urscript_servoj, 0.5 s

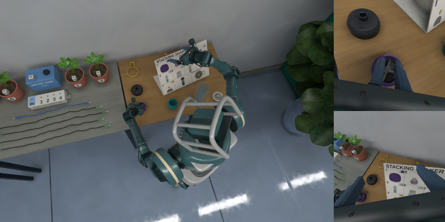R joints 61 50 -26 125 -126 95 38, 507 -244 1237, 81 13 -57, 16 -99 0, 110. L joints 20 4 -13 86 41 -73 134, 535 51 856, 35 -62 -70, -86 -51 1, 20. Torso joints 454. Base. Camera -18 300 2194, 28 -26 -93, -62 -78 3
servoj([1.0706, 0.8755, -0.4506, 2.1777, -2.1991, 1.6589, 0.6608]) # right
rq_move(1) # right
servoj([0.3483, 0.0673, -0.2323, 1.5048, 0.7181, -1.2736, 2.3308]) # left
rq_move(209) # left
set_torso([0.454])
set_base([0.000, 0.000, 0.0000])

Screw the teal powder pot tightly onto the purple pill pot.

servoj([1.0631, 0.8771, -0.4477, 2.1765, -2.1762, 1.6566, 0.6470]) # right
servoj([0.3338, 0.0771, -0.2221, 1.5593, 0.7277, -1.2864, 2.3559]) # left
set_base([0.000, 0.000, -0.0001])
